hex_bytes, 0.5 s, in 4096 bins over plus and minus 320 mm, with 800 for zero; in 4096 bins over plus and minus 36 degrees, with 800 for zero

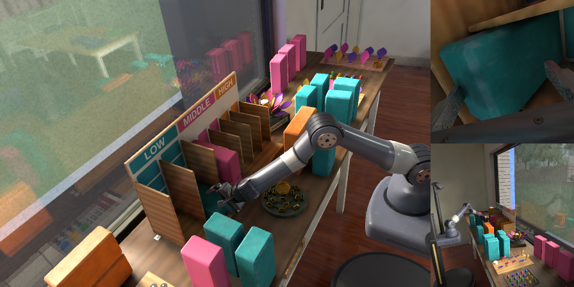R -144 1006 936, -61 68 42, -56 -74 37, 110. Base. Camera 1094, -9 60 80, 99 16 0

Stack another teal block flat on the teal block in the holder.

77B77E65682F89180D0BA800800800
